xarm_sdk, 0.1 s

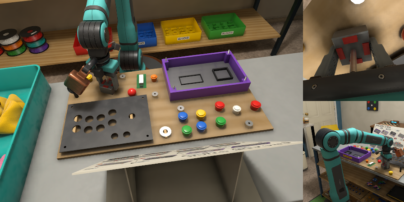R 450 -227 38, 0 0 -100, 74 67 0, 57. Camera 1074 -308 610, -61 25 -75, 45 89 -6
arm.set_servo_cartesian([449.8, -227.2, 38.1, 180.0, 0.0, 132.4])
arm.set_gripper_position(441)

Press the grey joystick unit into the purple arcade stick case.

arm.set_servo_cartesian([449.7, -227.2, 38.1, 180.0, 0.0, 132.4])
arm.set_gripper_position(331)
